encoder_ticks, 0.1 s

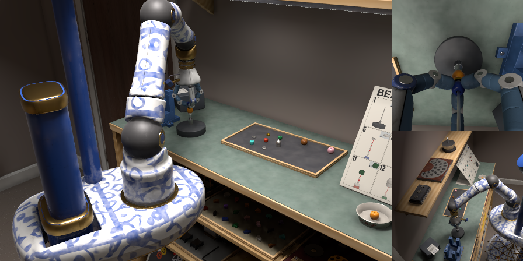R joints -50 29 2 91 -2 60 -27, 364 387 104, 0 -1 -100, 18 98 -1, 13, tips 0 -14 131, 13 7 132, -13 7 131. Torso joints 552. Base. Camera -231 -987 694, 37 83 -42, 90 -43 -5
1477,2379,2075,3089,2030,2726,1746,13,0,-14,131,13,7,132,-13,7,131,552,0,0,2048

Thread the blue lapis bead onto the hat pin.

1478,2380,2076,3095,2030,2718,1746,0,0,-8,128,4,2,126,-3,2,125,552,0,0,2048
